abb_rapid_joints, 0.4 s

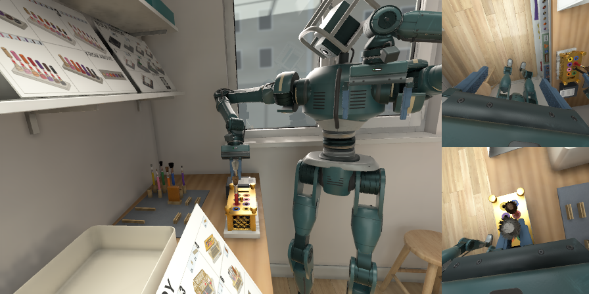R joints 61 89 -87 131 -121 43 -154, 378 -308 189, 45 22 -87, 44 -90 0, 15. L joints 110 34 -85 105 -70 101 -106, 402 112 432, 0 0 -100, 0 -100 0, 110. Torso joints 488. Base. Camera 1093 108 517, -81 -54 -24, -54 84 -6
T_ROB_R: MoveAbsJ [60.8,89.3,-86.6,131.1,-121.3,43.2,-153.7], vmax, fine, tool0;
T_ROB_R: g_MoveTo 15.0;
T_ROB_L: MoveAbsJ [110.0,34.4,-85.1,105.2,-69.5,100.9,-106.4], vmax, fine, tool0;
T_ROB_L: g_MoveTo 110.0;
Set_torso [488.3];
Set_base [0.0,0.0,0.0];

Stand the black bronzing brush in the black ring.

T_ROB_R: MoveAbsJ [56.2,86.0,-89.5,127.3,-129.6,38.4,-149.3], vmax, fine, tool0;
T_ROB_R: g_MoveTo 0.3;
Set_base [0.1,-0.2,0.0];
